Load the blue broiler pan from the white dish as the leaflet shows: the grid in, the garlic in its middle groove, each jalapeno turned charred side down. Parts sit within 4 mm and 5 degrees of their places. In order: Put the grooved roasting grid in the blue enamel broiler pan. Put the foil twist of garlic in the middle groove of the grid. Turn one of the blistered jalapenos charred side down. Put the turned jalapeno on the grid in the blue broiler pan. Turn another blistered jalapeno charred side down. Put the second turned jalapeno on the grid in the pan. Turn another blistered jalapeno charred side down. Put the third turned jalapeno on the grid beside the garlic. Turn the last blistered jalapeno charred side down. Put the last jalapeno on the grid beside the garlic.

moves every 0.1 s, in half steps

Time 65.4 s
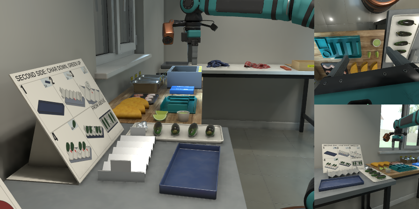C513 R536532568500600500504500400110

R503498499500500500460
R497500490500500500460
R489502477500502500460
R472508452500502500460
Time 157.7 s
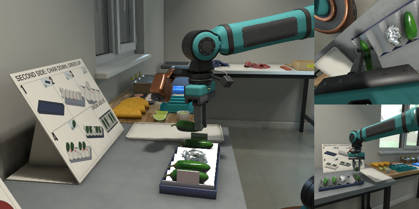C513 R532568459504600499454501411025

R532506410496438499500
R523506436496456499500
R515502463498474499500
R509500482
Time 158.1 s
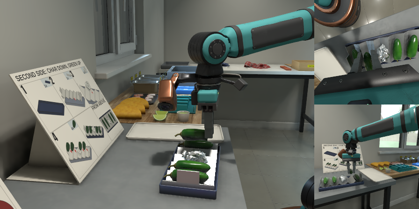C513 R535569449505600499477501403024

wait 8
R501498503
hold
hold
hold
hold
hold
R501512503498500499500
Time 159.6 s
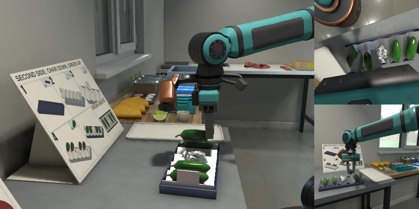C513 R535569448505600499478500403024

R501528503
R501548503
R502560501
R502552501
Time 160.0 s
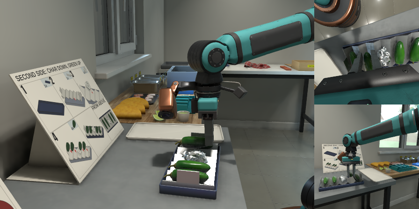C513 R535575449505600499478500402024

R502538501499500502510
R502520501499500502503
hold
hold
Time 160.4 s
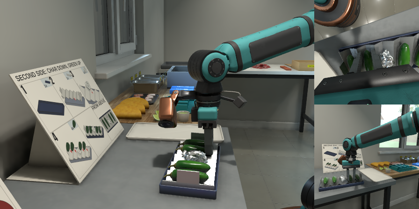C513 R535580448505600499478500402027

hold
hold
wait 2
R501492503
R502484501
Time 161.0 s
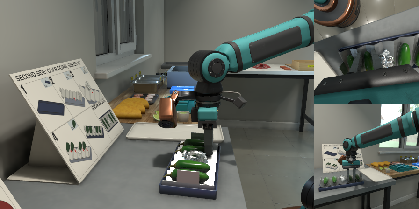C513 R535580449505600498478500402027

R502472501
R502462501
R500448500
R494436498500500500540
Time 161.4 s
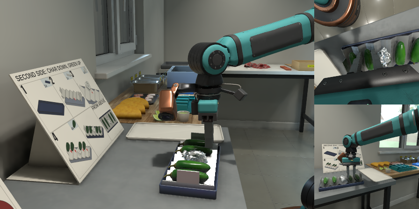C513 R535574448505600498478499403029

R486422493499500502540
R475414487501500504540
R466410482502500505540
R462412480502500507530
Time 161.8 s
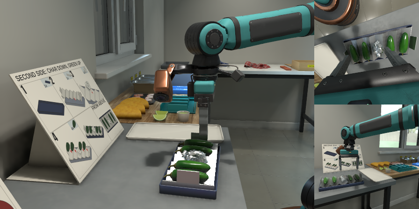C513 R531561446503600499478500403110

R466426482
R473444486501500504500
R484466492
hold
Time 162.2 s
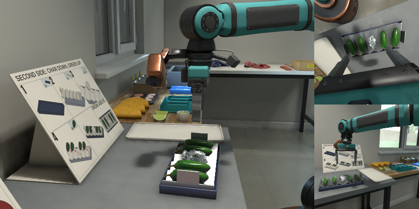C513 R526553444500600499478500403110

hold
hold
hold
hold
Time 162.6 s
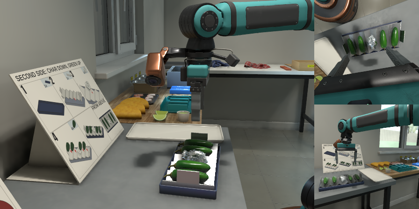C513 R526553444500600499478500403110

hold
hold
hold
hold
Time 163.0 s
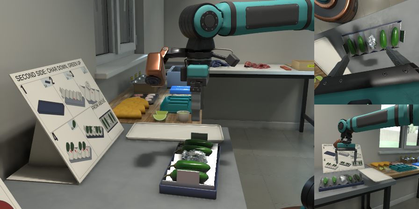C513 R526553444500600499478500403110

done
